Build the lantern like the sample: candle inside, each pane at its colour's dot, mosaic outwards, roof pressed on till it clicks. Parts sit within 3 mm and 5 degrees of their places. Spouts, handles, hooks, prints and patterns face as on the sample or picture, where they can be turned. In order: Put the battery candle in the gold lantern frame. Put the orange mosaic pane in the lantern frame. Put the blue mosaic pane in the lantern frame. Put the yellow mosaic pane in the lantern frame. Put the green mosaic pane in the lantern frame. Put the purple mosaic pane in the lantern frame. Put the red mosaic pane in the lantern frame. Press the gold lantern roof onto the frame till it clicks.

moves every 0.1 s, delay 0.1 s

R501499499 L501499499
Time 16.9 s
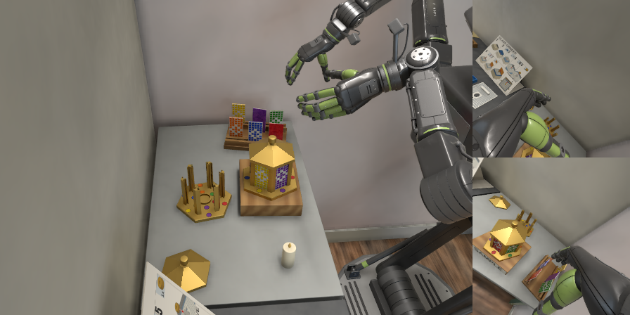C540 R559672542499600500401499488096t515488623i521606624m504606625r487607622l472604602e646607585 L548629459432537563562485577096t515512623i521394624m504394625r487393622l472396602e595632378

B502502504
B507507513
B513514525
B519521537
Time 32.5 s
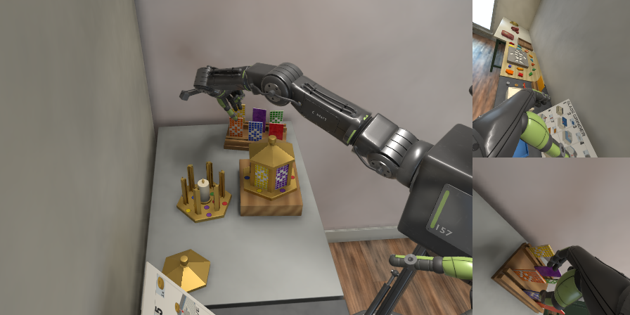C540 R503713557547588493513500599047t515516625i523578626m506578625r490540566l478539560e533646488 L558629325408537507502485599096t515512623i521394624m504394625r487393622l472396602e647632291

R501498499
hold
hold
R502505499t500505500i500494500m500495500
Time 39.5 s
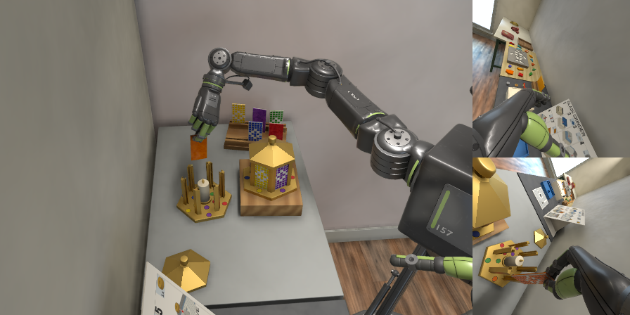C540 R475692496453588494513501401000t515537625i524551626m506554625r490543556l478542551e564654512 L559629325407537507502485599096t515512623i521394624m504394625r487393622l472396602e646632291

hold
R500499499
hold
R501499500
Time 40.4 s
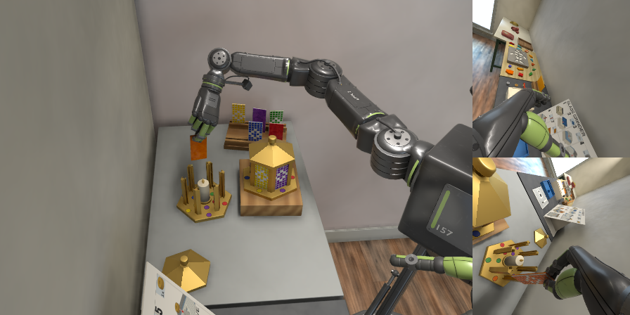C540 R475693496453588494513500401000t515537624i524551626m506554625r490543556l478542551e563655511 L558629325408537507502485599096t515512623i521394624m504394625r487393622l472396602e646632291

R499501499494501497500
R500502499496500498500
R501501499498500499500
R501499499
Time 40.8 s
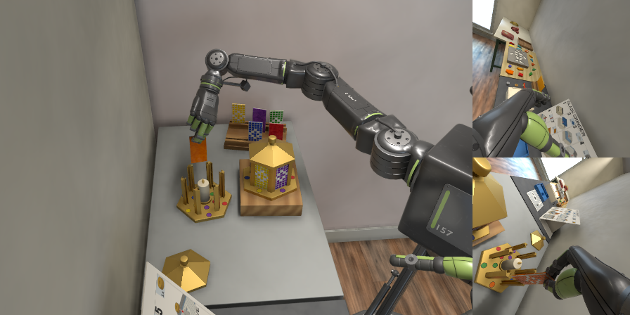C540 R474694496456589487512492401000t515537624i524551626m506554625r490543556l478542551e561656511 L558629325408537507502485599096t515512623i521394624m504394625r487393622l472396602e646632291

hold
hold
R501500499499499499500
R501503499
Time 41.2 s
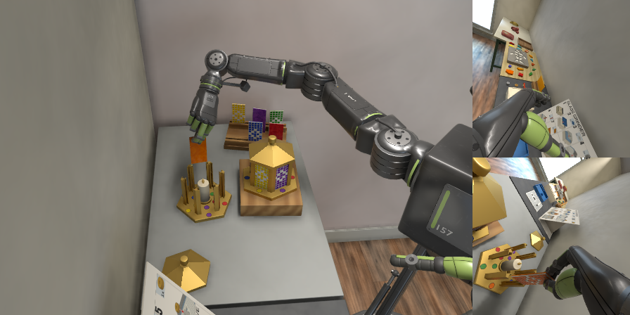C540 R474694496456589487512491401000t515537624i524551626m506554625r490543556l478542551e560656510 L559629325407537507502485599096t515512623i521394624m504394625r487393622l472396602e646632291

R501506499
R501507500
R502505500
hold
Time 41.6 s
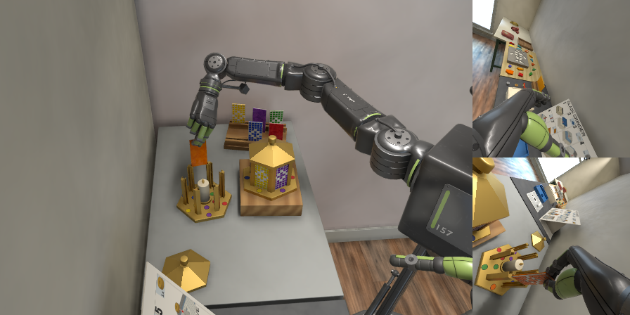C540 R474697496457589486513490401000t515537624i524551626m506554625r490543556l478542551e560657510 L558629325408537507502485599096t515512623i521394624m504394625r487393622l472396602e646632291

hold
hold
R500505499t504511497m500497499
R500515499499500501500
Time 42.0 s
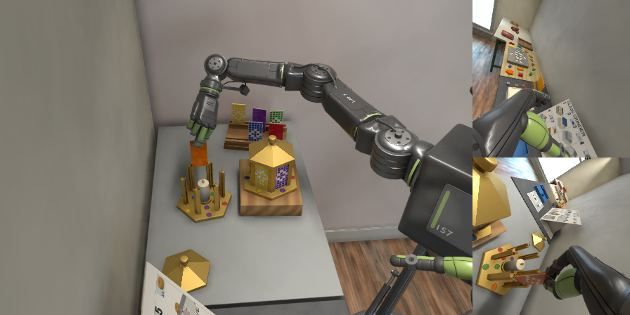C540 R474698496457589486513490401000t515537624i524551626m506554625r490543556l478542551e560657510 L558629325408537507502485599096t515512623i521394624m504394625r487393622l472396602e646632291

R501526499
R501534500
R501535499
R501533499
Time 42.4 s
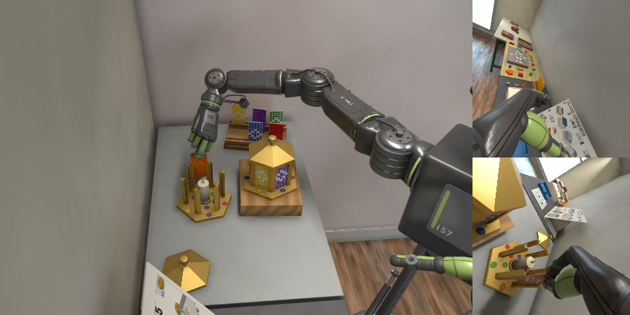C540 R474713496456589485513489401001t516537625i524551626m506554625r490543556l478542551e560661510 L558629325408537507502485599096t515512623i521394624m504394625r487393622l472396602e646632291

R501523499e495513498
R501513499e498510498
R501506499e497508499
R501502500e498506499
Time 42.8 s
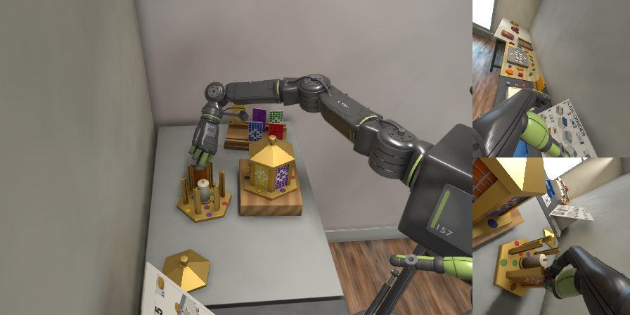C540 R474720495456589485513489401001t516537625i524551626m506554625r490543556l478542551e559665510 L558629325407537507502485599096t515512623i521394624m504394625r487393622l472396602e646632291

R502500500
hold
R501499499
hold
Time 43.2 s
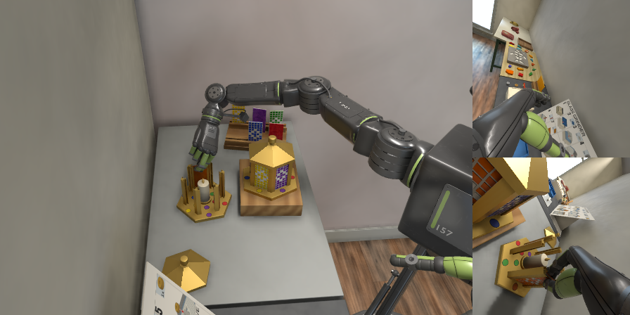C540 R474721495456589485513489401001t516537625i524551626m506554625r490543556l478542551e559667510 L558629325407537507502485599096t515512623i521394624m504394625r487393622l472396602e646632291

Rt502508497i499495498
Rt501503499i500498499m500499499
R501497500t500499500i500501500m500501500
R501496500t500497500i499503500m500504500
R501495499t500495500i500506501m500505500
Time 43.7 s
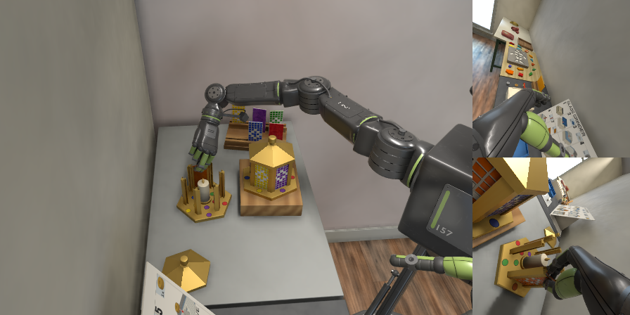C540 R474721496456589485513490401003t516536625i525552626m506555625r490543556l478542551e559666510 L558629325408537507502485599096t515512623i521394624m504394625r487393622l472396602e646632291

R501489499t500488499i499516499m500511500r500498504l500500503
R503482500t500493500i499513500m500509500l500499503
R507480506501501500500i499509499m500506500r500498507l501498506
R513482514501502500500t500501500i500502500r500500504l500499504
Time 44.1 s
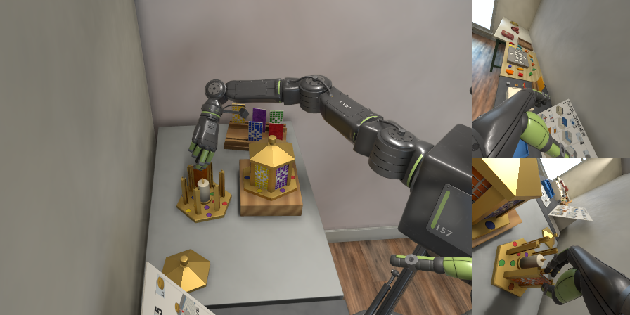C540 R475716496456589485513490401024t515527624i523566626m506565625r490541559l478541554e561665511 L558629325408537507502485599096t515512623i521394624m504394625r487393622l472396602e646632291

R523484526501504501500r500500502l500500503
R533487538502505501500r500500502l500500502
R537490544502506501500r500500502
R538493545503506501500e531495509
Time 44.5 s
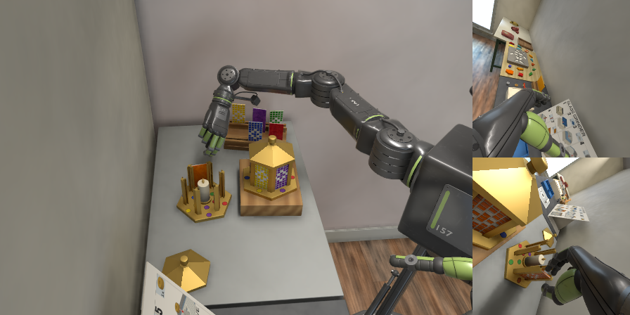C540 R484710507455589490507492401023t515528624i524566626m506566625r490541563l478540557e570664514 L558629325408537507502485599096t515512623i521394624m504394625r487393622l472396602e646632291

R538496545503506500500r500500502l501500501e529493506
R538497545503506500500
R538499545503506501500
R537501544502507501500r500499501l500499501
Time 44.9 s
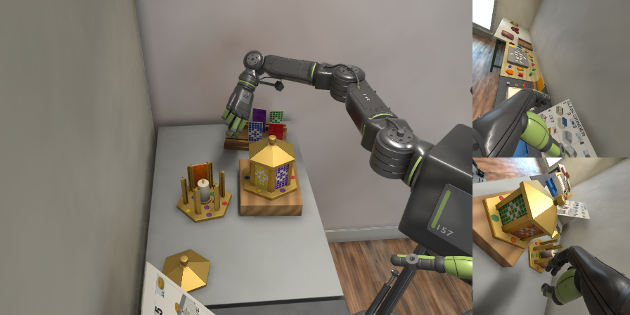C540 R503708530453588499497497400023t515528624i524566626m506566625r490541565l479540559e587662517 L559629325407537507502485599096t515512623i521394624m504394625r487393622l472396602e646632291

R534503541502506500500
R530505536503505499500e508499499
R522507525502504500500e504500500
R514507514501502500500
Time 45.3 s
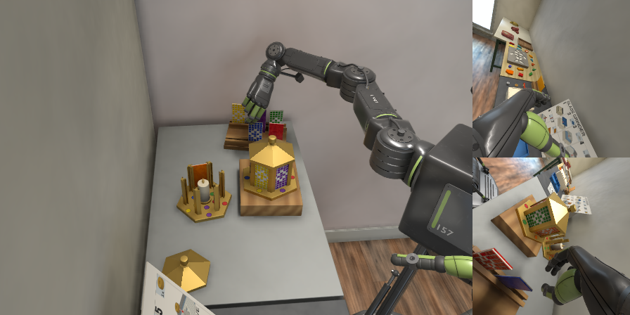C540 R518711548453588505488500401023t515528624i524566626m506566625r490540566l478539560e591663518 L559629326407537507502485599096t515512623i521394624m504394625r487393622l472396602e646632291

R505504505
hold
hold
hold
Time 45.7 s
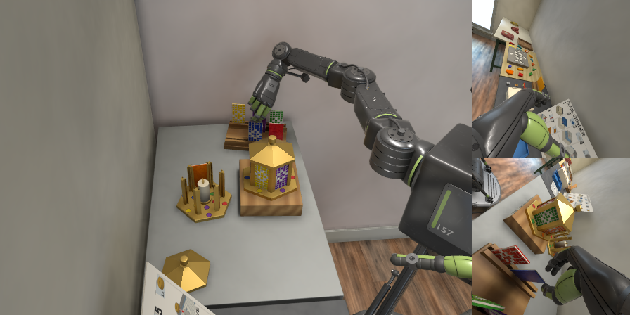C540 R520713551453588506487500401023t515528624i524566626m506566625r490540566l478539560e591664518 L559629326407537507502485599096t515512623i521394624m504394625r487393622l472396602e646632291

hold
R501499499
R501503499501501500500t500505500i500494500m500495500
R500510498
R500514498i500494500m500495500
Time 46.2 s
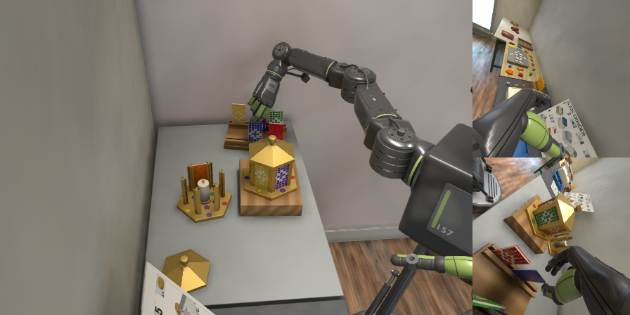C540 R520714551453588507486501401019t516530624i524563626m506564625r490540566l478539560e592665518 L559629326407537507502485599096t515512623i521394624m504394625r487393622l472396602e646632291

R500514498500500500500t499504500i500493500m500495500
R500511498t499504500i500494500m500495500
R500506499t500504500i500493499m500495500
R500502499t500504500i500494499m500495500
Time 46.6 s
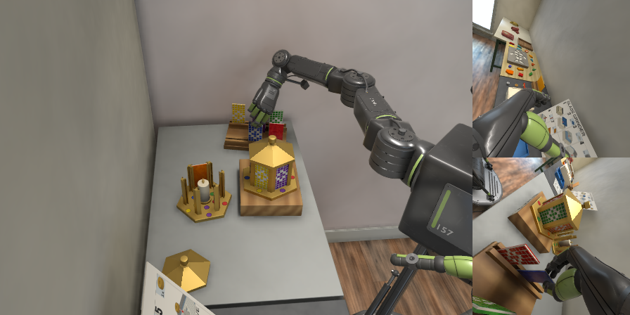C540 R520720551453588507486501401007t515535624i524556626m506558626r490540566l478539560e591668517 L559629326407537507502485599096t515512623i521394624m504394625r487393622l472396602e646632291

Rt500505500m500495500
Rt500501500i500499500m500497500
Rt501505498i499498499m500499499r500500499l501500499
Rt501509497i498496498m500498498r500500497l501500497
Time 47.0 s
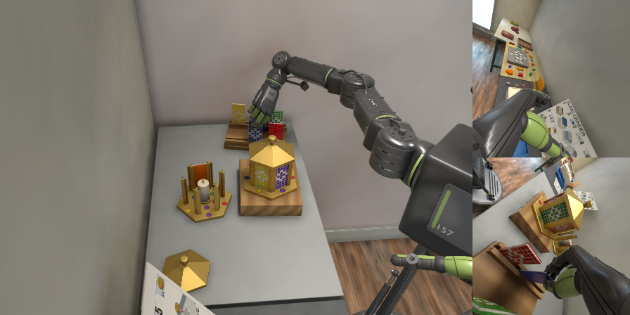C540 R520721551453588507486501401002t515536625i524553626m506553626r490540566l478539560e591668517 L559629325407537507502485599096t515512623i521394624m504394625r487393622l472396602e646632291

hold
Rt501509497i499494498m500496498r500500497
Rr500500497l501501497
Ri499494498
Rr500500497
Rr500500497l500500498
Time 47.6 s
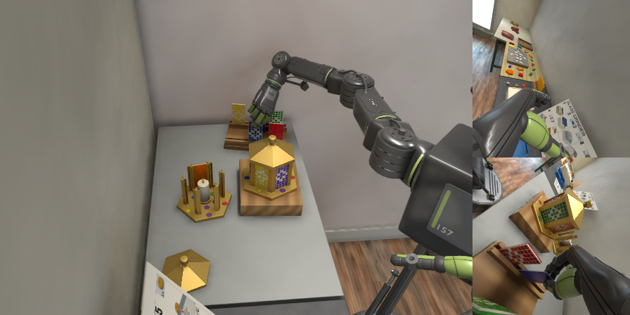C540 R520721551453588507486501401001t515537624i524553626m507553625r490540560l479540554e591668517 L559629326407537507502485599096t515512623i521394624m504394625r487393622l472396602e646632291

R500499498
Rr500501497l500500498
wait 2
R500487498r500501499l500501499
R499474498500501500500
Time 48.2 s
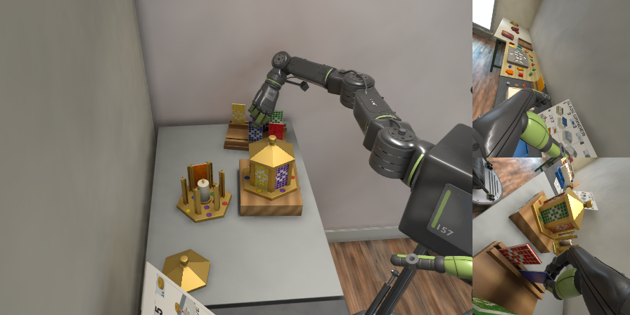C540 R520719550453588507486501401001t515537624i524553625m507553625r490541557l479540552e591667517 L559629326407537507502485599096t515512623i521394624m504394625r487393622l472396602e646632291

R496463497502504498500e504476502
R491457495504508495500m499497499r499501499l500501499e503470501
R481456491506516492500e502464499
R472459488508524489500e496456496
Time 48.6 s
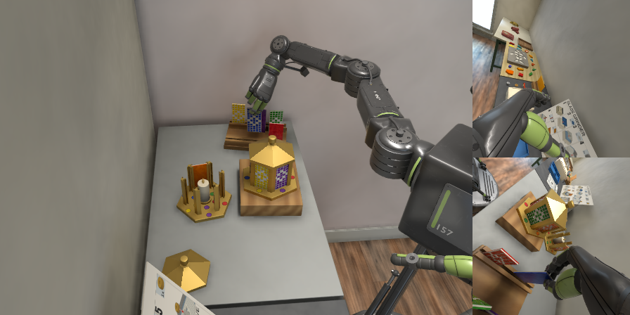C540 R517704550459590515477505403001t515537624i524553625m506554625r490542556l478541551e593659518 L559629326407537507502485599096t515512623i521394624m504394625r487393622l472396602e646632291

R468464485508528487500
R466469482506529487500
R465473479504530489500
R465477475502531491500
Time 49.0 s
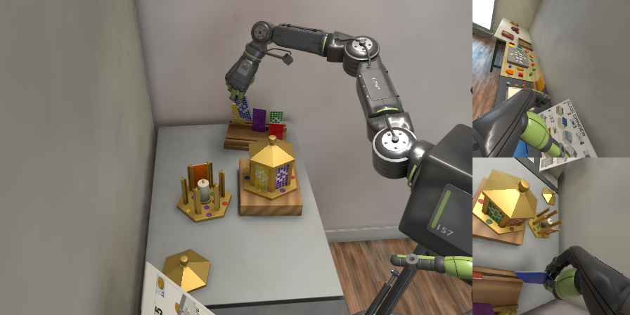C540 R502688543492593536438524425001t515537624i524553625m506554625r490542556l478541551e584635513 L559629326407537507502485599096t515512623i521394624m504394625r487393622l472396602e646632291

R466481471501531494500e467467480
R465484466500532496500e467469477
R466489461500532499500e470472475
R467494456501531503500e474472472
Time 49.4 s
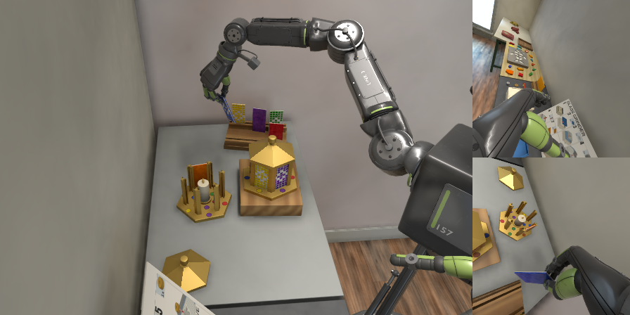C540 R487682529516592534412530462001t515537624i524553625m506554625r490542556l478541551e570621503 L559629325407537507502485599096t515512623i521394624m504394625r487393622l472396602e646632291

R469498451503528507500e476469467
R472501449505526510500e475466458
R476506450506523511500
R480510451508520511500e472475449
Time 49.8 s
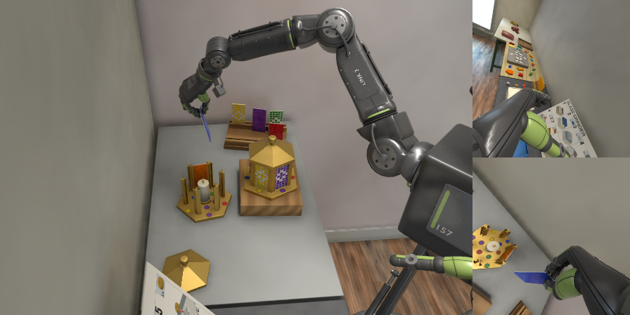C540 R473683508518592534402519500001t515537624i524553625m506554625r490542556l478541551e559607485 L558629325408537507502485599096t515512623i521394624m504394625r487393622l472396602e646632291

R483512454509517511500e471484449
R485515457509515511500e470492449
R489516465508511508500e474500461
R494513477506507506500e482505479
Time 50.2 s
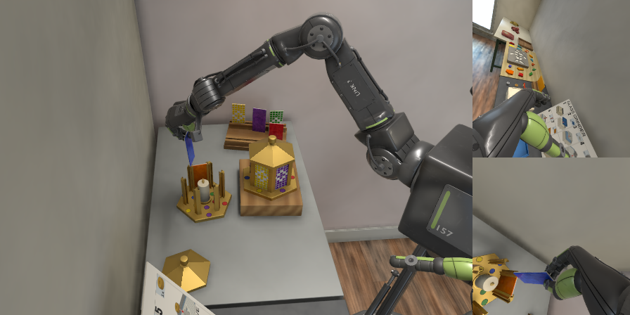C540 R465690489514589544403504523001t515537624i524553625m506554625r490542556l478541551e546602464 L558629325408537507502485599096t515512623i521394624m504394625r487393622l472396602e646632291

R498507489503504504500e490505492
R501501498
hold
hold
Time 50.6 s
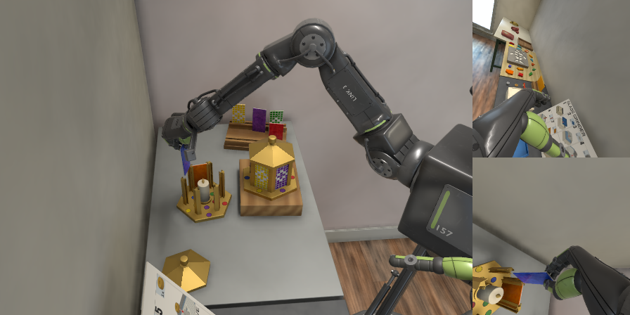C540 R464692487512588546404500526001t515537624i524553625m506554625r490542556l478541551e544603462 L558629325408537507502485599096t515512623i521394624m504394625r487393622l472396602e646632291

hold
hold
hold
R502497501
hold
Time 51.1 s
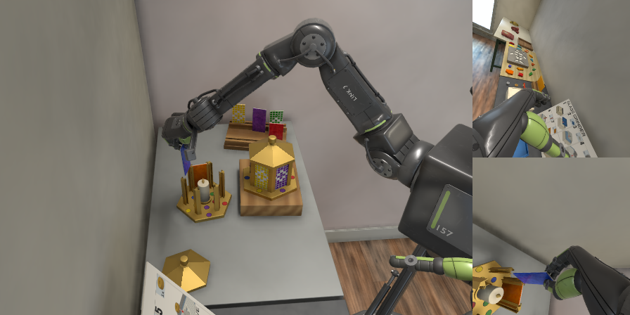C540 R464692486512588546404500526001t515537624i524553625m506554625r490542556l478541551e544604462 L558629325408537507502485599096t515512623i521394624m504394625r487393622l472396602e646632291

hold
hold
R502500500501502502500
R502502500501503504500e497502497
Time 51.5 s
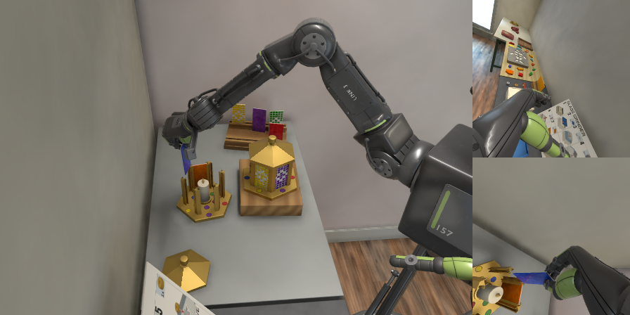C540 R464692487512588546404499527001t515537624i524553625m506554625r490542556l478541551e544603461 L558629325408537507502485599096t515512623i521394624m504394625r487393622l472396602e646632291

R502504499500502504500e498504504
R501505499500501502500e498505508
R501506500e496506508
R501506500e497506507
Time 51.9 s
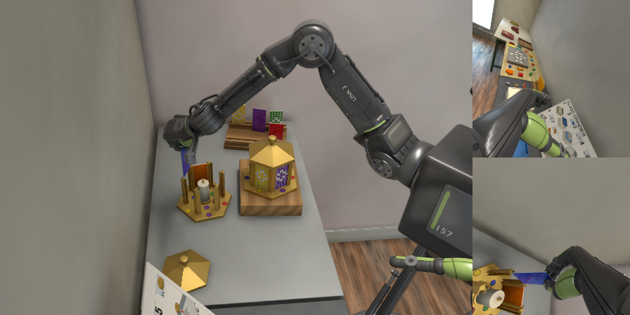C540 R464694486510588546405495529001t515537624i524553625m506554625r490542556l478541551e543605463 L558629325408537507502485599096t515512623i521394624m504394625r487393622l472396602e646632291

R502503500
hold
hold
R502498500
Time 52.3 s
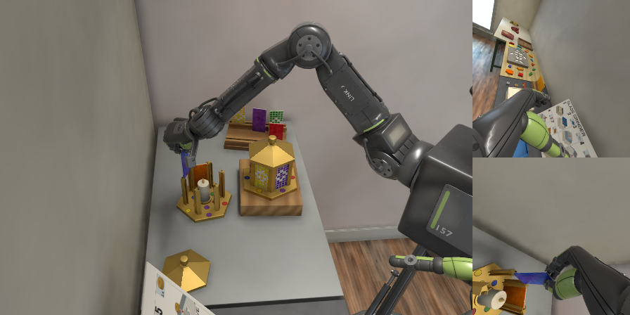C540 R464696487510588546405495529001t515537624i524553625m506554625r490542556l478541551e542606464 L558629325408537507502485599096t515512623i521394624m504394625r487393622l472396602e646632291

hold
hold
hold
R502499500
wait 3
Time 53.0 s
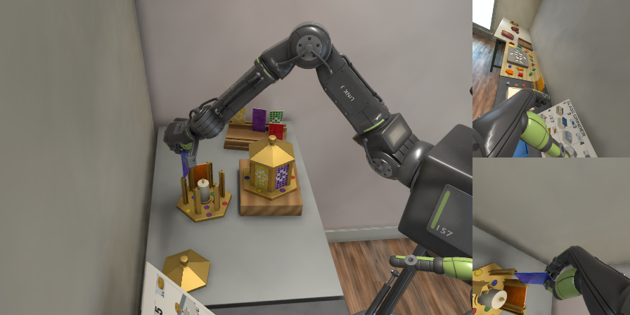C540 R464697487510588546405495529001t515537624i524553625m506554625r490542556l478541551e542606464 L558629325408537507502485599096t515512623i521394624m504394625r487393622l472396602e646632291

R501506500e497507509
R501515500e494514515
R501526500t501508498i498494498r500501500
R501534500500499500500
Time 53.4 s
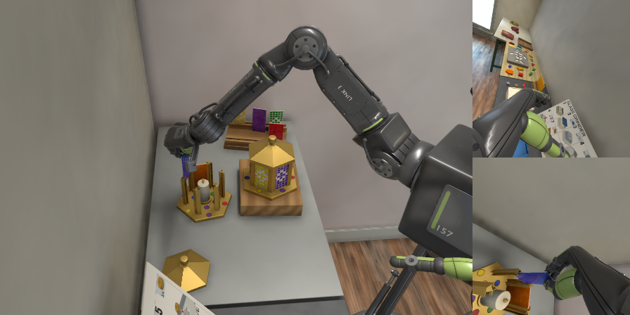C540 R464702487510588546405495530001t515537624i524553625m506554625r490542556l478541551e541609468 L558629325408537507502485599096t515512623i521394624m504394625r487393622l472396602e646632291

R501536500
R502533500
R502524500e489516501
R502513500
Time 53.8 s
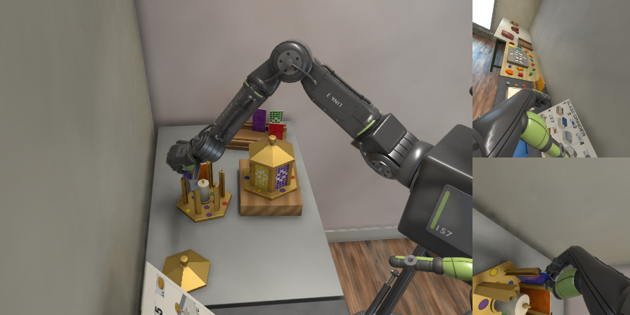C540 R464719487510588546404496529001t515537624i524552626m506554625r490543556l478541551e533620470 L558629325408537507502485599096t515512623i521394624m504394625r487393622l472396602e646632291

R502506500
R501502499
hold
hold
